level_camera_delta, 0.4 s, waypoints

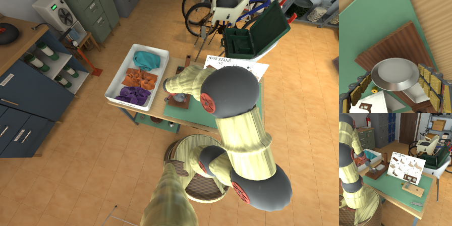R 81 783 444, 28 92 28, -72 0 70, 102. Base. Camera 1675, 0 93 36, 100 0 0

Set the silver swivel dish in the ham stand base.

R500510500500500500491 B500500499
